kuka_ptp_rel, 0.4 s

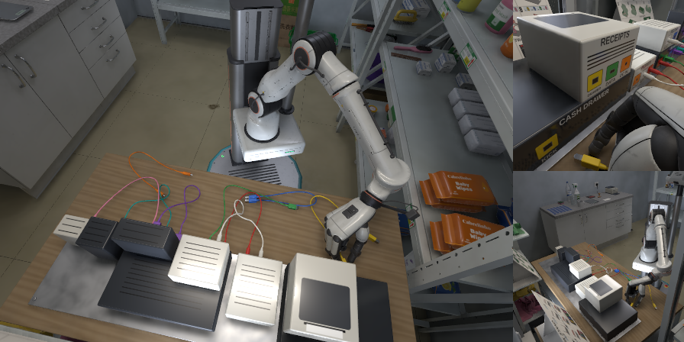R joints -23 26 95 -73 72 130, 727 93 21, 50 1 -87, 2 -100 -1, 8, tips 22 45 177, 27 87 178, 5 62 106, -14 57 93, -30 55 84. Torso joints 343. Base. Camera 866 -269 810, -54 18 -82, 23 97 5

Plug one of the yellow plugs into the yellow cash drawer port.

PTP_REL {A1 0.00, A2 -0.14, A3 -0.10, A4 0.04, A5 0.17, A6 -0.27}
GRIP(7.8)
SET_thumb({thumb_x 0.2, thumb_y 3.2, thumb_z 0.0})
SET_index({index_x 1.1, index_y 1.5, index_z -0.2})
SET_middle({middle_x -1.3, middle_y 0.5, middle_z -0.3})
